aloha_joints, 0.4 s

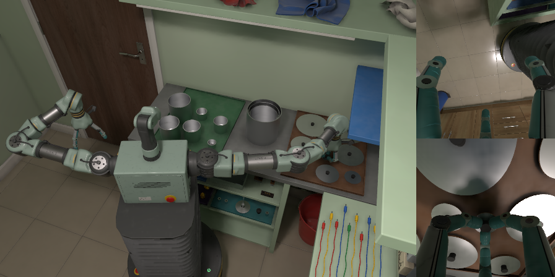R joints 99 93 -93 51 -133 116 -45, 238 -792 24, 0 0 -100, -82 58 0, 13, tips 0 -15 132, 13 7 131, -13 6 132. L joints 121 80 -92 132 -117 136 -85, 294 368 143, 0 0 -100, 0 -100 0, 142, tips 0 82 147, 71 -41 147, -71 -41 147. Torso joints 237. Base. Camera -839 -258 1351, 68 3 -74, 0 -100 -3
[2.106, 1.396, -1.610, 2.309, -2.050, 2.369, -1.484, 1.00, 0.000, 0.082, 0.147, 0.071, -0.041, 0.147, -0.071, -0.041, 0.147, 1.728, 1.627, -1.616, 0.896, -2.320, 2.022, -0.791, 0.09, 0.000, -0.015, 0.132, 0.013, 0.007, 0.131, -0.013, 0.006, 0.132, 0.237, 0.000, 0.000, 0.000]

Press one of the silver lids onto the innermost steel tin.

[2.106, 1.396, -1.610, 2.309, -2.050, 2.368, -1.484, 1.00, 0.000, 0.082, 0.147, 0.071, -0.041, 0.147, -0.071, -0.041, 0.147, 1.717, 1.739, -1.390, 1.372, -2.572, 2.400, -0.795, 0.00, 0.000, -0.009, 0.128, 0.004, 0.003, 0.126, -0.003, 0.001, 0.126, 0.237, 0.000, 0.000, 0.000]
